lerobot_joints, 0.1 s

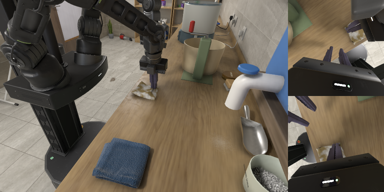R joints -5 40 24 101 -31 49 -42, 488 38 897, 1 21 -98, 100 -3 1, 2. L joints -37 11 -26 120 -14 48 -27, 449 139 963, 10 -10 -99, -71 -70 0, 26. Torso joints 543. Camera 648 -600 1296, -25 78 -58, 95 32 2
{"right_j1.pos": -5.4, "right_j2.pos": 40.0, "right_j3.pos": 24.2, "right_j4.pos": 100.9, "right_j5.pos": -31.2, "right_j6.pos": 49.0, "right_j7.pos": -41.8, "right_grip.pos": 2, "left_j1.pos": -36.6, "left_j2.pos": 10.9, "left_j3.pos": -26.5, "left_j4.pos": 119.7, "left_j5.pos": -13.8, "left_j6.pos": 48.2, "left_j7.pos": -26.6, "left_grip.pos": 24, "t1.pos": 543.3}

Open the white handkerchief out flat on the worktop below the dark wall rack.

{"right_j1.pos": -5.3, "right_j2.pos": 38.7, "right_j3.pos": 23.9, "right_j4.pos": 100.5, "right_j5.pos": -29.8, "right_j6.pos": 50.0, "right_j7.pos": -39.7, "right_grip.pos": 1, "left_j1.pos": -36.6, "left_j2.pos": 10.8, "left_j3.pos": -26.5, "left_j4.pos": 119.7, "left_j5.pos": -13.9, "left_j6.pos": 48.3, "left_j7.pos": -26.5, "left_grip.pos": 24, "t1.pos": 543.2}
